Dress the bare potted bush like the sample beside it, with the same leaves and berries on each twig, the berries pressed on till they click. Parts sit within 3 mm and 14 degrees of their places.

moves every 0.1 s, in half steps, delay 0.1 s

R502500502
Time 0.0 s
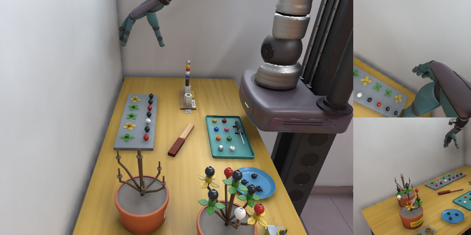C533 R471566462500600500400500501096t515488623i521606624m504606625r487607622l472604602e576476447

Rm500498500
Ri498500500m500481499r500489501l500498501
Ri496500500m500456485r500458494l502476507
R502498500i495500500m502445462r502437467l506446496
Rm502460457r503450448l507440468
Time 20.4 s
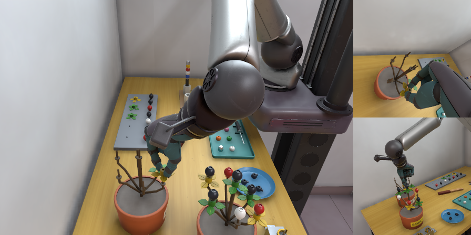C533 R491591349500600500430500571001t516536625i516558625m507545564r490543557l478541552e523504412

R502500498512500498500
R502502496516500496500
hold
R502502500
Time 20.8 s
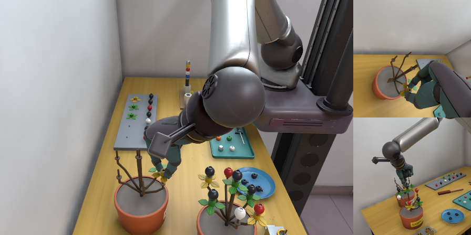C533 R491591348501600507429496571001t516536625i516558625m507545565r490543557l478541552e523506409

R502504502
R502512502
R502520502
R502522502
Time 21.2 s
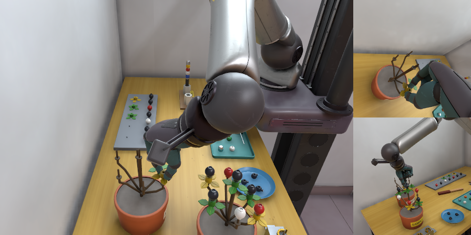C533 R491593348502600508430495571001t516536625i516558625m507545565r490543557l478541552e523507407

R502520502
R502514502
hold
hold
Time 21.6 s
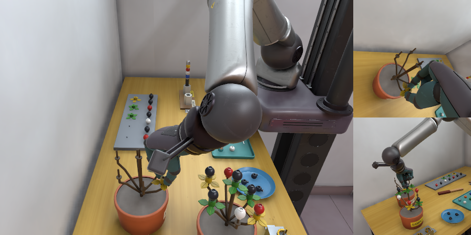C533 R491596348502600508430495571001t516536625i516558625m507545565r490543557l478541552e522509407

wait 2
Rt500503499i500497499
R502496502t499500500i500499500
R502476502500498500500t500498500i500502500
R502456508500496500500t500496500i499504500e503482518
R495450542498488500500t500490500i499510500m500500502r500500502l500499502e507460550
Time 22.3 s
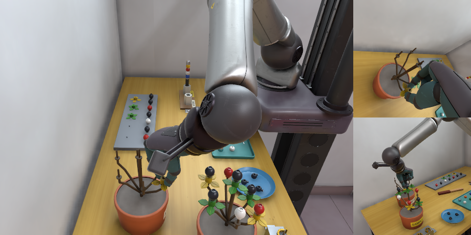C533 R491596348502600508429495571003t515534625i516559625m507545565r490543557l478541552e522508407

R486462582498480500500t500492500i499508500m500499505r500498504l500498503e508442584
R479484617498472500500i500505500m499500504r500500504l501498503e517430609
R476500633496466500500m499498504r500498505l501498503e525430617
R476514637496464500500m500499504r500499505l501499503e535436619
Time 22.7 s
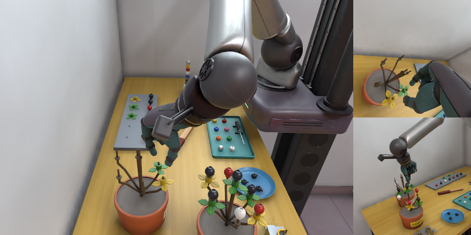C533 R489589359501600507423496563015t515526625i515567625m507544569r490542561l478539555e524500419

R476520637496462500500r500498503l500500502e545442613
R476526637496460500500m500500502r500500502l500500502e553448606
R476528637496458498500m500500502r500500501e561454596
R478534637496460498500e564462584
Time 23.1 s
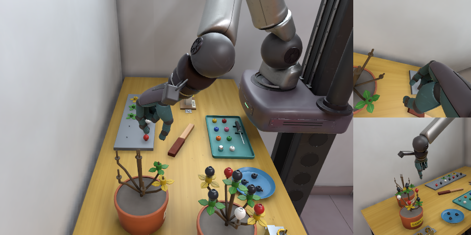C533 R484592382500600504410498544015t515525625i515568625m507543573r490540565l479539558e531489439

R478536637496460500500l500501501e562470572
R478542635496462500500
R478546631496462500500
R478554623496466500500
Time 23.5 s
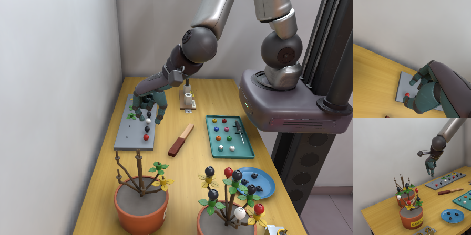C533 R479599406499600502402499521015t515525625i515568625m507543574r490540566l479539559e541483452

R483560612496470500500
R490564584498478500500
R494562554
R497544526500494500500
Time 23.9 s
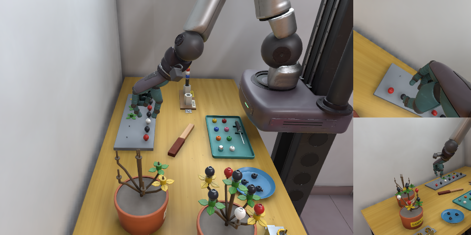C533 R476609425500600500400500503015t515525625i515568625m507543574r490540566l478539560e540484460

hold
hold
hold
hold
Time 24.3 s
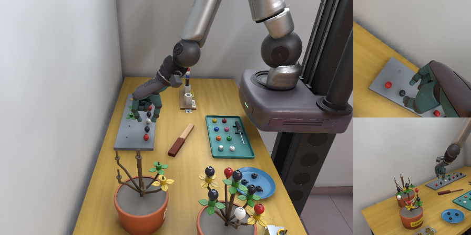C533 R475615428500600500400500501015t515525625i515568625m507543574r490540566l478539560e535487464

R502520502
R502538500
R502546500
R502538500
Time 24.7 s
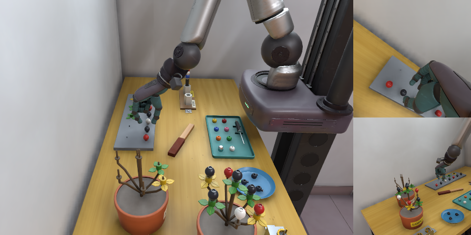C533 R476617428500600500400500501015t515525625i515568625m507543574r490540566l478539559e531490466

R502524500
hold
hold
hold
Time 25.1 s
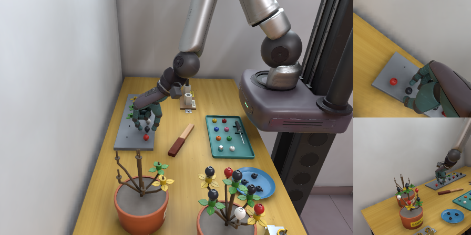C533 R476623428500600500400500501015t515525625i515568625m507543574r490540566l478539560e525494469

Rt500506500i500495500
hold
Rt500506500i500495500
Rt500505500i501495500
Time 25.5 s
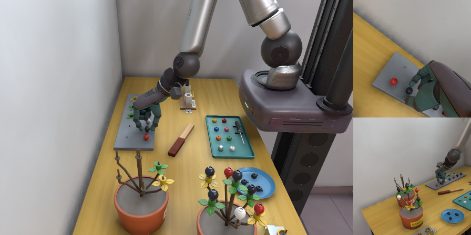C533 R475623428500600500400500501008t515530625i515564626m507543574r490540566l478539559e525494469

Rt500505500i501495500
Rt500502499i500498499
Rt500507498i500494498m500500499r500500499l500500499
Rt501512496i501488496m500500497r500500497l501500497
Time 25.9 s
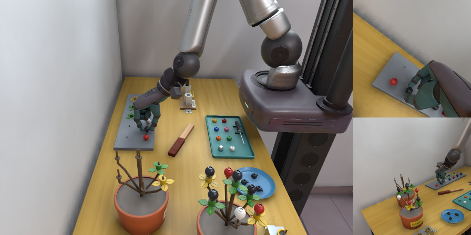C533 R475623428500600500400500501005t515532625i516562626m507543574r490540566l478539559e525494469

R502498502t501515495i502486495
R502488502m500500497r500500497l501501497
R502476502i502486495m500500497r500500497
R502458496m500500497l500500498
